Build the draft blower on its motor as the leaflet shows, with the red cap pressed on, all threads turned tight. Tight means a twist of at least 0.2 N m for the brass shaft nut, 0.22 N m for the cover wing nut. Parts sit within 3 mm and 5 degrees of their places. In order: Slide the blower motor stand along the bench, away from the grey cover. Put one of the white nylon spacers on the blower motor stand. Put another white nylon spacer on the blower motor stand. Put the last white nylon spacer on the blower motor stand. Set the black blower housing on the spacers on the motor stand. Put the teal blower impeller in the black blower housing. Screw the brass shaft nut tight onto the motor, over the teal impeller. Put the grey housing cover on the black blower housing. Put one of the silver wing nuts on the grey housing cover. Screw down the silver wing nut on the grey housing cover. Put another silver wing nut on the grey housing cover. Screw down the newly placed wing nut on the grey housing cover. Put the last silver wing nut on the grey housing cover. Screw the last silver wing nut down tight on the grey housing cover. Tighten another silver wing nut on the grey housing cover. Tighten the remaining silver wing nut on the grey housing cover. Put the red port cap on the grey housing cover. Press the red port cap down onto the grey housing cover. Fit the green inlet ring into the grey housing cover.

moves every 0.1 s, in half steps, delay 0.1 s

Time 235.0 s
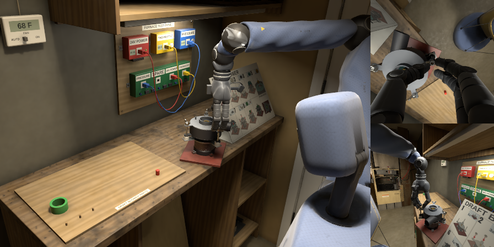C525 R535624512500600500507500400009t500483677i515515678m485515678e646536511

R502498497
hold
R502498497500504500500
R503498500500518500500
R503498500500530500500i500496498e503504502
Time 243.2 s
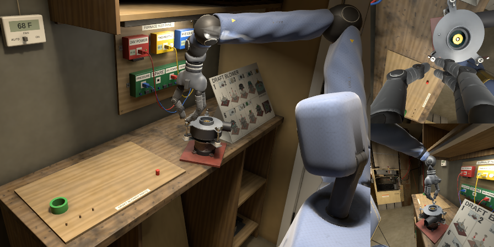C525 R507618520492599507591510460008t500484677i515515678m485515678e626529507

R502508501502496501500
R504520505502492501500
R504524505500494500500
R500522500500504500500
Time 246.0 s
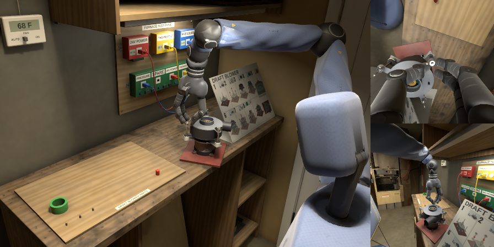C525 R509624525492599507414489549009t500484676i515516678m485515678e625545523

R502498494498540503500e511476478
R501498496498538503500e510480480
R501496496498526503500
hold
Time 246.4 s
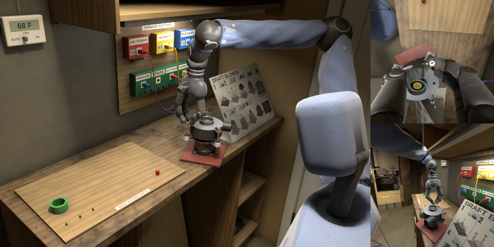C525 R509624524492599507428489569009t500484676i515516678m485515678e626539518

Ri500496499
hold
R500498497500510500500
R501498496499522502500t500500501
R501498496498532503500i500496498e504506505
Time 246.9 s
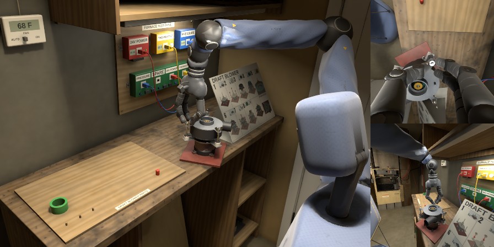C525 R509624524492599507430490570009t500483676i515516679m485515678e626539518

R501498496498526503500
hold
Ri500496498
hold
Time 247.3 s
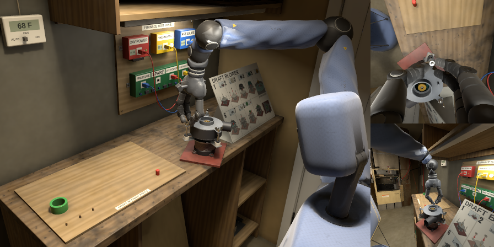C525 R509624524492599507440490579009t500483677i515516678m485515678e627539518

R500496497502500501500t500500499
R498496496503486500500i500495498
R497496498504470498500
R498492499504468498500
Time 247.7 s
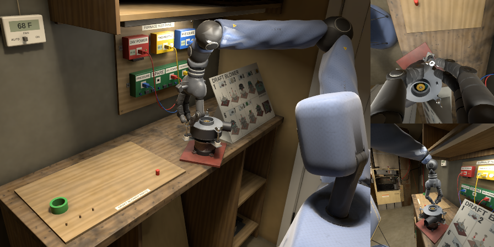C525 R509624524492599507434489574009t500483677i515515678m485515678e627539518

R500488497503474500500t500501500
R500474497501486498500i500499500e501488488
R500462497501492498500i500502501e498482482
R499470494501484498500i500503502e499488487
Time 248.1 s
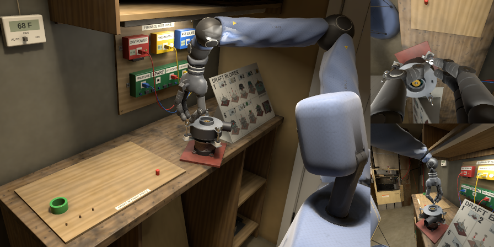C525 R509620524492599507423489563007t500483677i515511677m485515678e627537516

R499488494504466498500i500503501e502494494
R499498494505438496500e500494493
R497498493507416493500
R497496493509406494500i500501500e499490487
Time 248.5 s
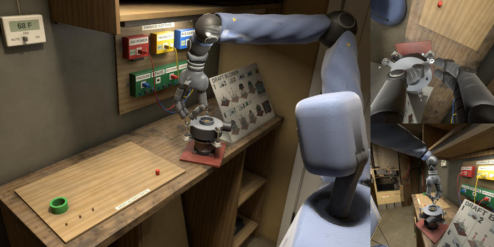C525 R509618524492599507406490532008t500484677i515514678m485515678e626534513

R497496493509404494500
R499496492509406494500e502486487
R497498493507404493500
R497496493509402494500e500486483
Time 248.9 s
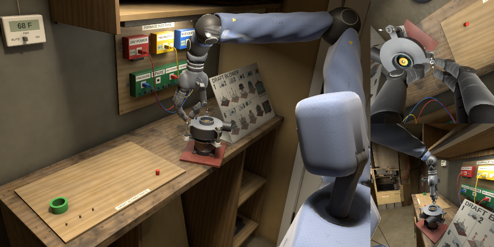C525 R508618523492599507408495462009t500484677i515515678m485515678e627531510

R499498494509400494500
R500496493510400493500e501484478
R499496494510400493500
R497496493509400494500e499484477
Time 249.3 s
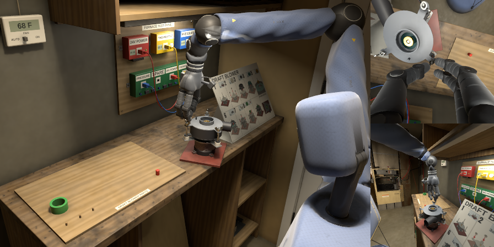C525 R508618522492599507458503410009t500484677i515515678m485515678e627528505

R499498494507400493500
R500496493510400493500
R499496492510398493500e499482474
R499496492509400494500
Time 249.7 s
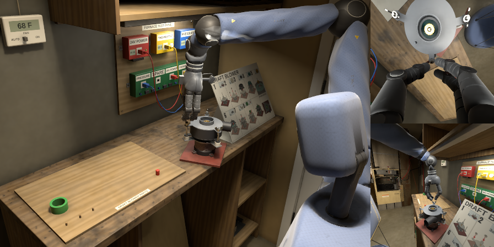C525 R508618521492599507531509406009t500484677i515515678m485515678e626524500

R497496493509402494500e499482474
R499498494509410494500
R499498492506430495500e499506512
R499498494502454497500e500524537
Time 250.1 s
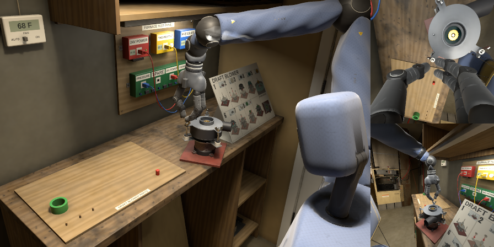C525 R507618520492599507585511448009t500484677i515515678m485515678e626519493

R500498497501478498500
R500498497
hold
R501496496
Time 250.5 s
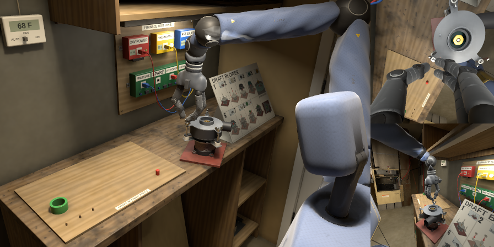C525 R507618520492599507592510461009t500484677i515515678m485515678e626522497

R501502498e503512517
R503514502500498500500e503526537
R504522505e502536548
R502524504e501534547
